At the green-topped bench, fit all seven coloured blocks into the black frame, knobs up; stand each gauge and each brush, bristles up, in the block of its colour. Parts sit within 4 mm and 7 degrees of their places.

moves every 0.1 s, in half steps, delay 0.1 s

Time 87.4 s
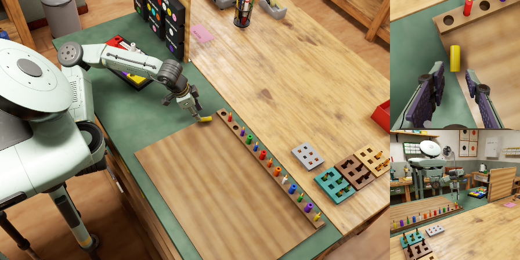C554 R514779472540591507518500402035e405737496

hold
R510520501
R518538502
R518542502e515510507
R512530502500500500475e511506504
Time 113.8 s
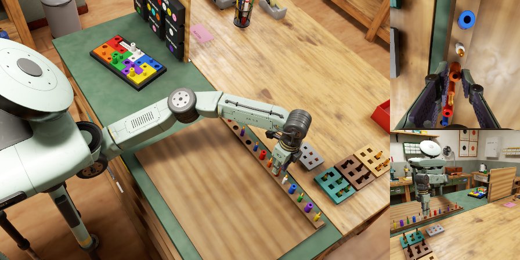C554 R585779413500600500427500432019e502737445

hold
R500496500
R500468500
R497436501
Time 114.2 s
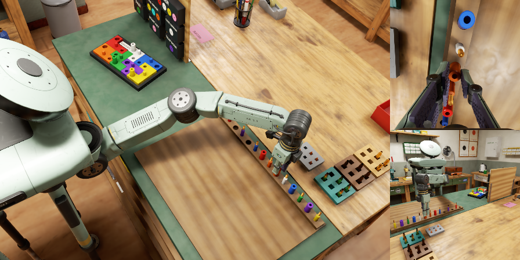C554 R585779413500600500427500432018e502736444

R489408509e487458477
R476402524e477452493
R449422548e458454545
R424450572500502500500e436462593
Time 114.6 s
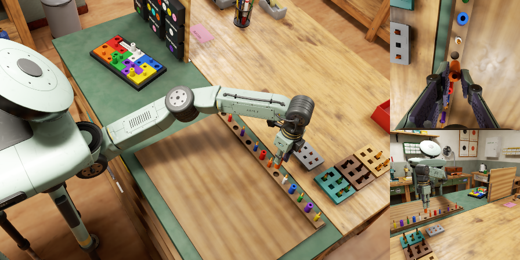C554 R581760416500600500427500432018e498727444

R406474589e415470620
R399494591e408482615
R396506594e401490611
R398510595499502504500e400496596
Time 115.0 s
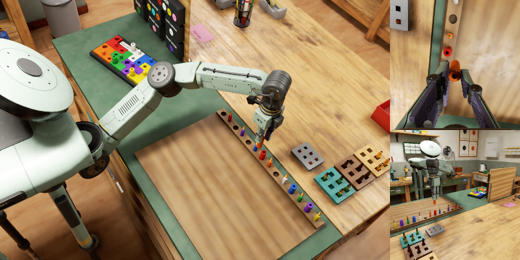C554 R562756434501600500426501432018e479722468

R395510596e394500588
R396510594499502502500e394506575
R396508594e390510565
R398510595e391514557
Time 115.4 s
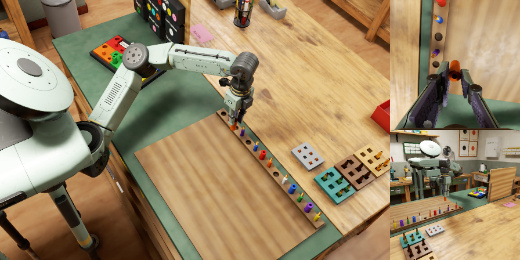C554 R540758454501600500426501433018e455723485

R398510595499502502500e392516549
R398510595e390520540
R395510596e388526533
R396508594e393530526
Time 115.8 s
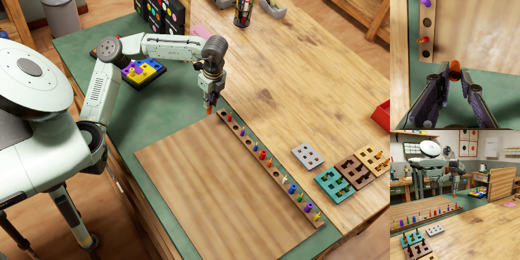C554 R519760473501600500425501434018e432727493

R396508594499502502500e398528517
R398510595e400528510
R395510596e402530504
R398510595501502503500e404516492
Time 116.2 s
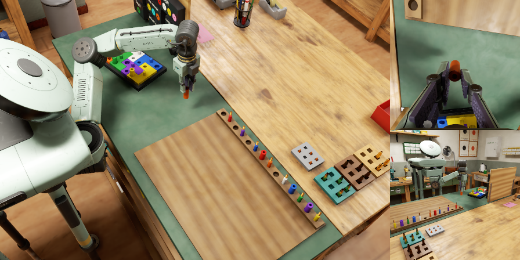C554 R498761492501600499424500435018e411734496

R398508593e407500481
R395508596e413506478
R398508595e421498472
R398510595500502500500e430496471
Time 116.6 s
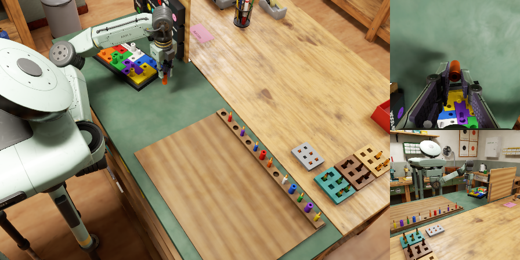C554 R474763514500600500424500435018e393735491

R398506593e440506476
R399508591e454518485
R398510593e461508483
R397510597501502503500e471492480
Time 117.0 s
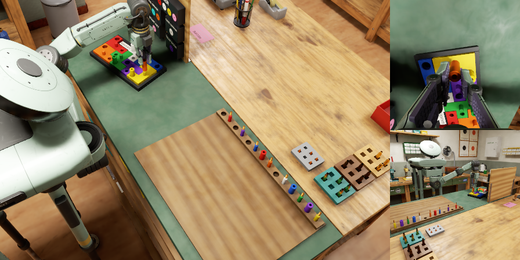C554 R456765531501600499423500436018e382736487

R397508597e480492485
R398508595e489502494
R398510595502502501500e499510504
R401510592e508512509
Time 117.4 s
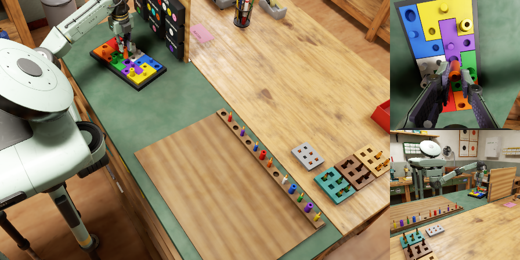C554 R434767550500600499422499437018e380736486

R406514589e518510514
R420518577e521510513
R444526555
R471526531
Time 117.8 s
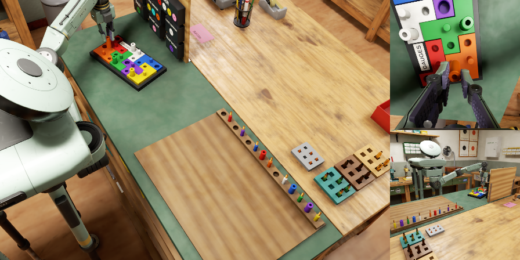C554 R415770567500600499422500438018e383739489

R489518513
hold
hold
hold
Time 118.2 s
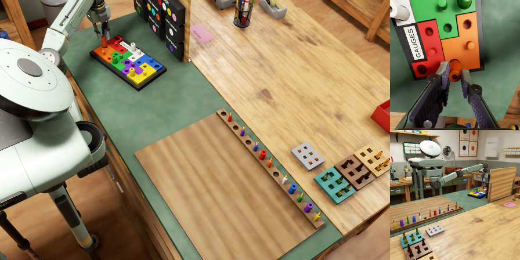C554 R413773570500600500422500438018e383740489

R502500501
hold
R502500501
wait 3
R500502500
R499506502
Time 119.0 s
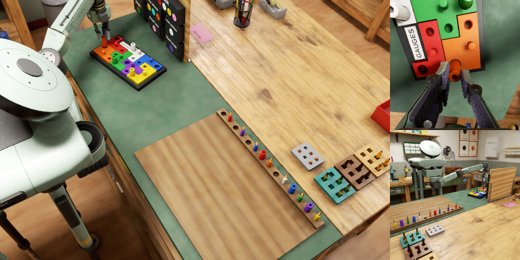C554 R413773570500600500422500438018e383740490

R499514502
R500518500
R500518500
R500516500
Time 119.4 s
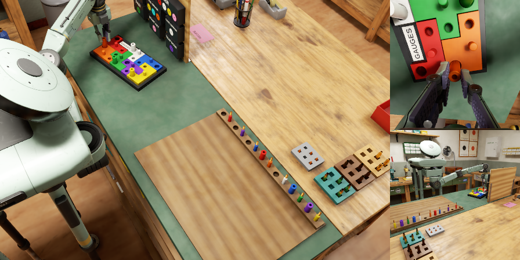C554 R413776570500600500422500438018e382742490

R500512500
R500508500500500500510
R500504500500500500507
hold
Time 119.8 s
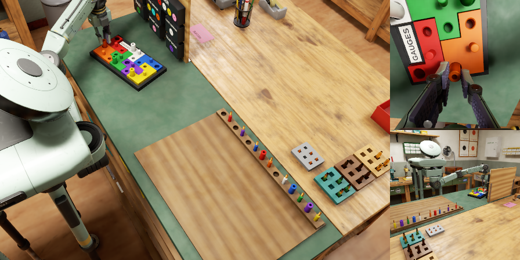C554 R413778570500600500422500438023e382743490

hold
R500496500
R500474500
R505452497
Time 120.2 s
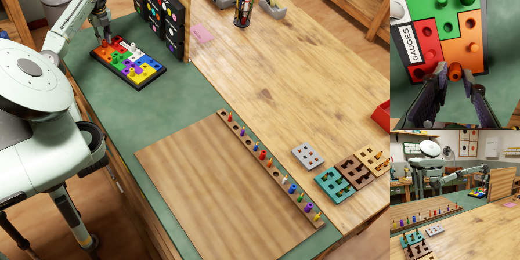C554 R413776570500600500422500438025e383742490

R528448480e509470492
R553460460e497474489
R580474442500498500500e490482486
R599484427e492488491
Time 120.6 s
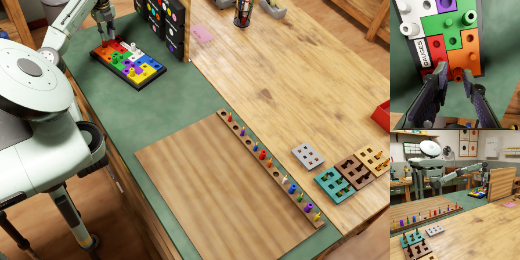C554 R426767561500600500422500437025e383737488

R608492419e497492495
R611496418498498499500e506492500
R611498418e516488503
R613498417499498497500e525490508
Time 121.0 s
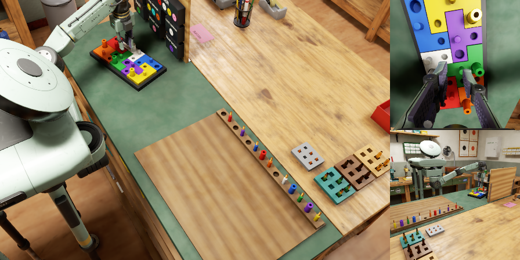C554 R448766544499600500423500436025e384735487

R611498418e532490510
R616498416498498499500e544488514
R610498420e552484515
R613498419500498500500e558484515
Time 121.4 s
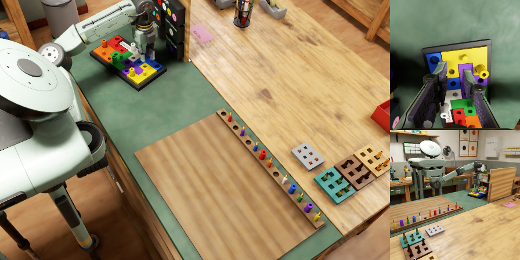C554 R471766527499600500424500435025e392732490

R611498418e565482515
R613496417499498497500e572480513
R610498420499498497500e577482510
R610498420e584482506
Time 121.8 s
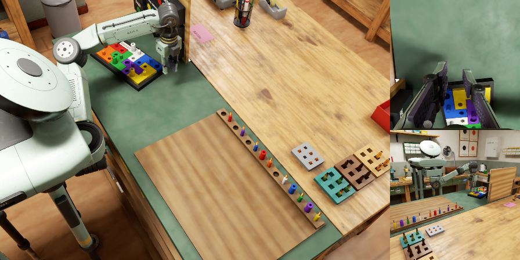C554 R492766512500600500425500434025e407728493

R611498418498498499500e591486504
R613498417e604508511
R613498419501498498500e608514505
R610500420501498498500e607504493
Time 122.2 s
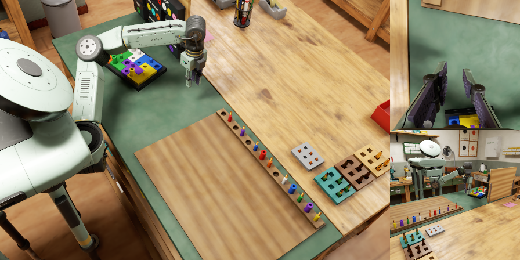C554 R518765493500600500426500433025e428728494

R611498418e607492480
R608500419501498498500e605492473
R600504425501498498500e598496469
R589510432e588502468
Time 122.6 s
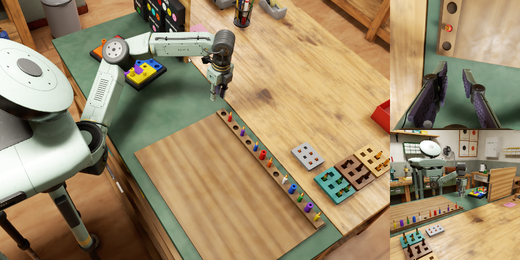C554 R537765479499600500426500432025e450726489

R563518453e562508478
R535524476e532512492
R513518494e508508501
hold
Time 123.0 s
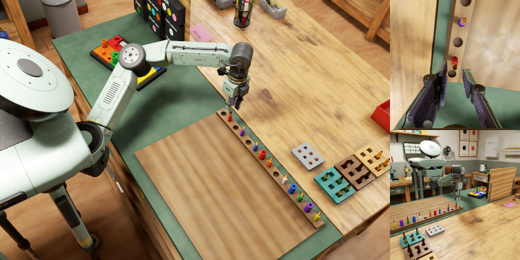C554 R546769472500600500427500432025e459728486

hold
R499500502500498500500
hold
hold
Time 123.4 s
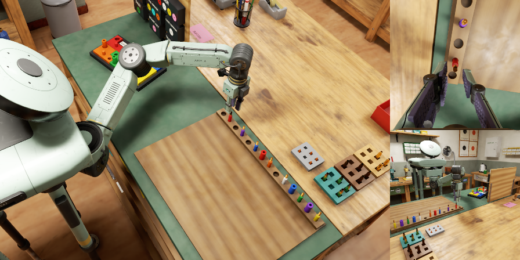C554 R546769472500600500427500431025e459728486

hold
hold
hold
R498500499
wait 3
R500528500
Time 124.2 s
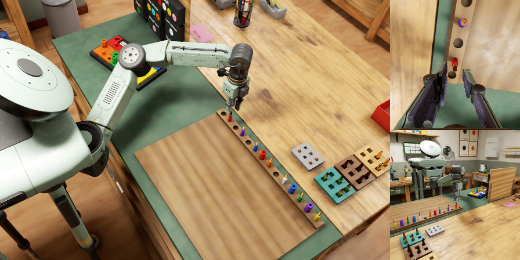C554 R546770472500600500427500432025e459728486

R500556500
R500562500e495524515
R502546501498500499482e497514510
R501524498e496508505
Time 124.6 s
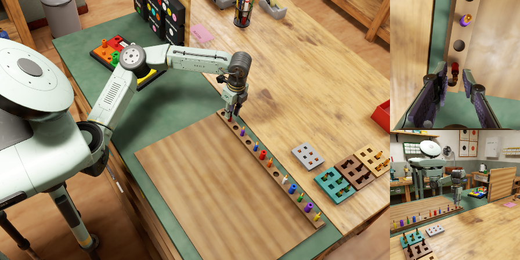C554 R546781472500600500427500431022e458732488

hold
hold
hold
hold
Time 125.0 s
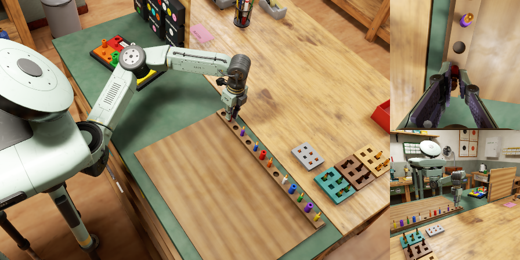C554 R546781472500600500427500431011e458733489

R500496500500500500496
R500474500
R497450503
R481446515
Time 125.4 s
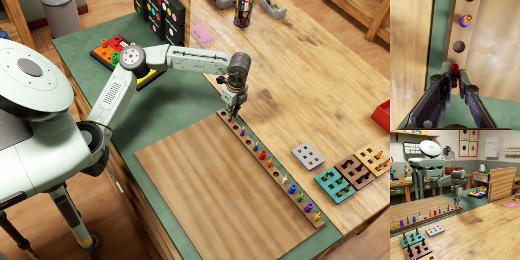C554 R546776472500600499427500431011e458731488

R460456533502502501500e460480506
R431474557e430486521
R408484577500502500500e407494529
R396494586e395504531
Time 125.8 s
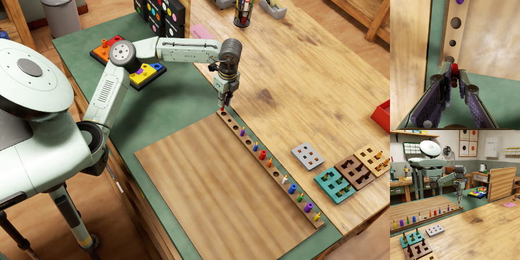C554 R533769483501600501426501432011e445728491

R394498588499502502500e395508525
R392500587499502502500e397512519
R395502584499502502500e404514511
R394502588499502502500e406514505
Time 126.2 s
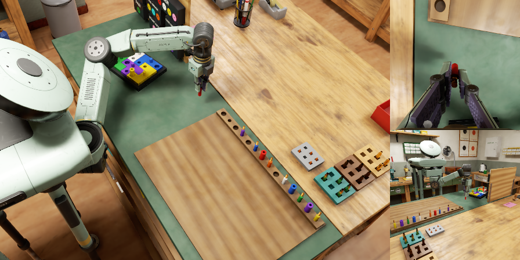C554 R511769501501600500426501433011e423731495

R394502586499504502500e413514501
R396500586e416516498
R397502584502502501500e424516494
R394502588e429516492
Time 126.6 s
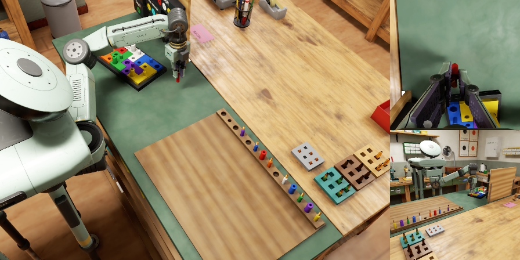C554 R489769518501600500424500435011e405734495

R394502586502502501500e436516490
R397500584499502502500e447514489
R394502586499502502500e453512489
R396500586502502501500e459510489
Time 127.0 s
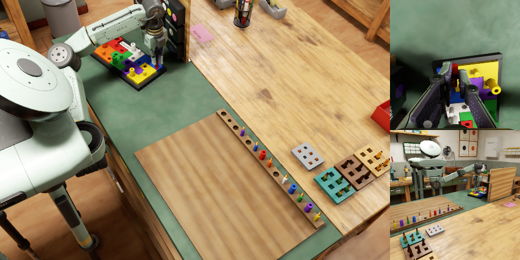C554 R467770536500600499423500436011e393737493

R396500586502502501500e469510492
R397502584e475508492
R396504586502502501500e483504494
R405508579502504501500e492506499
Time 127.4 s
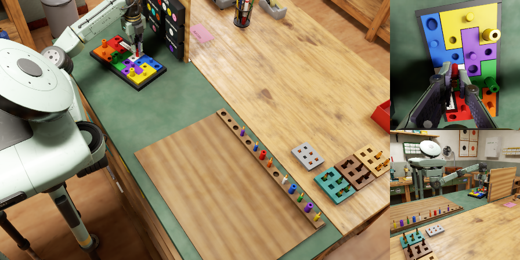C554 R445770554501600499422500437011e388739491

R416514570e496512501
R445522547e499512504
R468524527
R490516511
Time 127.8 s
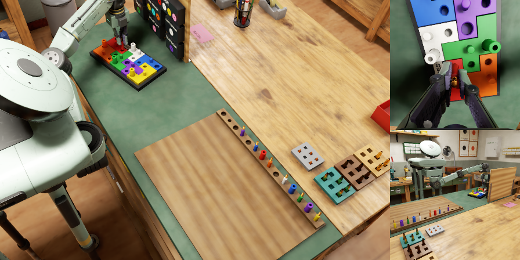C554 R432774564500600500422500438011e387742492

hold
hold
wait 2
R500502500
R500506500
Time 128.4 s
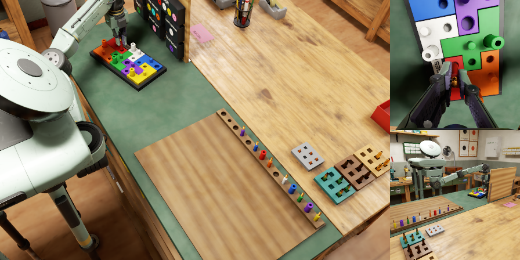C554 R432775565500600500422500438011e387742492

R500514500
R500520500
R500522500
R500518500
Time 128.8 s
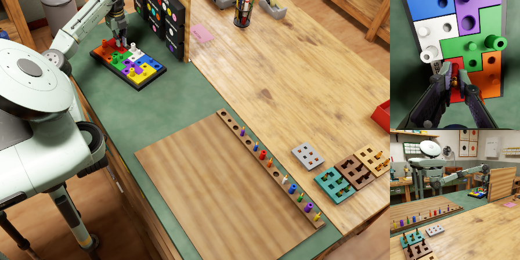C554 R432778565500600500422500438011e386744492

R502512501
R502508501500500500510
R502504501500500500508
hold
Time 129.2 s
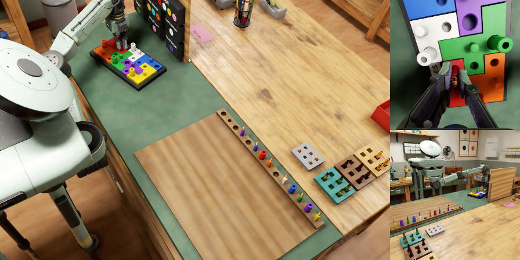C554 R432780565500600500422500438015e385745492

hold
R500496500
R500474500
R504452495e513470498
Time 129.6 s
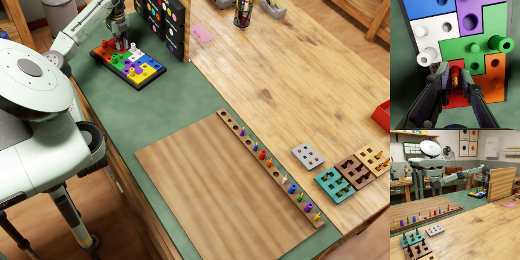C554 R432779565500600500422500438019e386745492

R524446476e510466495
R548458455e506474496
R576474434500498500500e503486497
R593484421e507488498
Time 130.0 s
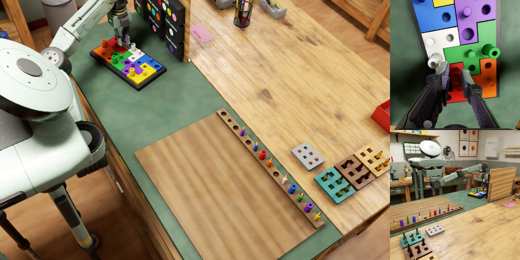C554 R439770559500600500422500438019e387739491

R603490409e512488502
R604494406498498499503e520490504
R606496406e529488507
R606498408498498499500e539488510
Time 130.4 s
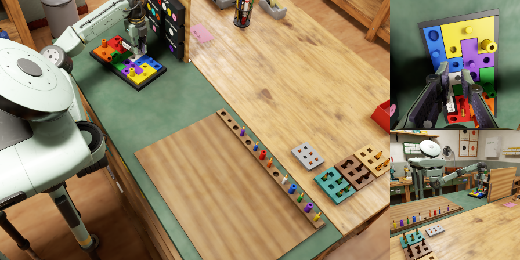C554 R460768540500600500423500437022e391737492

R605496410e547484511
R606496406498498499500e555484512
R603496409e561484512
R605496410499498497500e568482510
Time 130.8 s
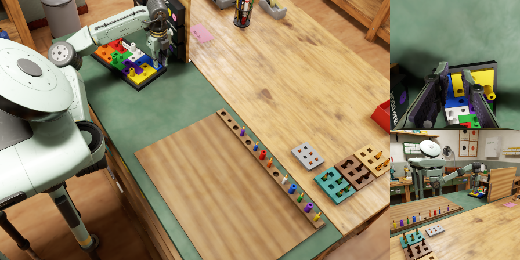C554 R482767521499600500423500436022e402733494

R605496410500498500503e576480506
R606496408500496500500e581482503
R604496407e587482499
R606496406499498497500e592482494
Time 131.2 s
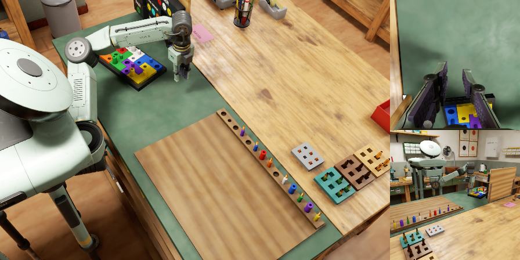C554 R503766503499600500425500434025e419729495

R603496409e596482489
R606496408e602486483
R603496409500498500500e610508485
R602496411e614516480
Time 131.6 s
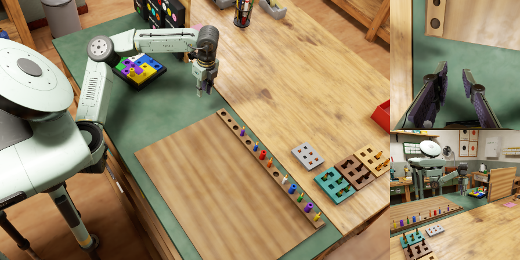C554 R525766483499600500425500434025e441727492

R606498408499498497500e614510467
R602500411501498498500e605500454
R597502416501498498500e598500450
R584508428501498498500e585502452
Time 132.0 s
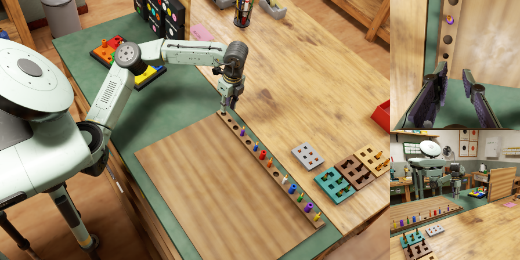C554 R546765465499600500426499432025e464728483

R558518451e555508467
R532524473
R513518492
hold
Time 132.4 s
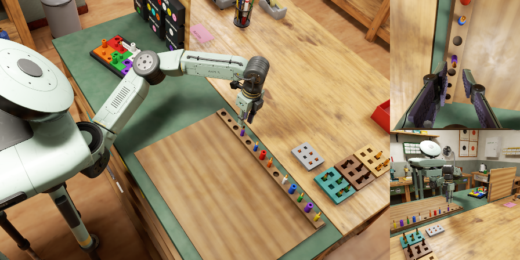C554 R557769455500600500427500432025e473729478

hold
hold
R500528500
R500556500
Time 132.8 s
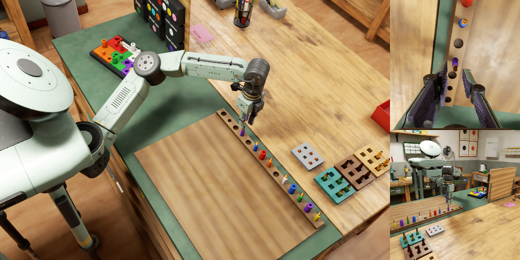C554 R557771455500600500427500432025e472730479

R500564500e497524516
R500546500500500500482
R499522497
R500508500
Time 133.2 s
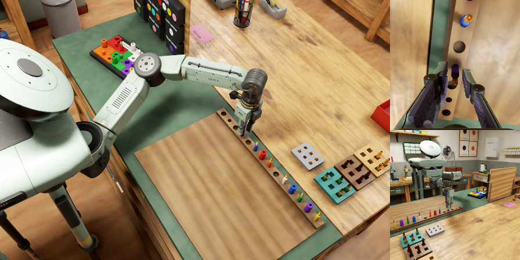C554 R557781455500600500427500432014e472734481

hold
hold
hold
R500496500500500500495
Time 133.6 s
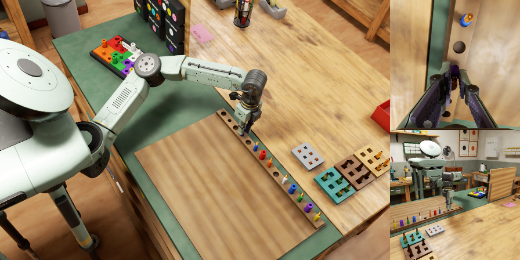C554 R557781455500600500427500432011e472735481

R497472501
R492448504
R471444518e473472504
R446460537500498500500e446474523
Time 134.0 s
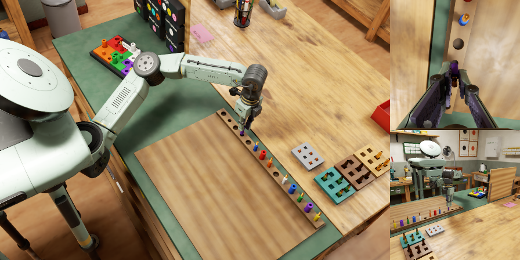C554 R554772458500600501427501432010e470731481

R415476561e412484543
R395484571499498502500e394494550
R384490578499498502500e383498548
R382490577499496502500e380500539
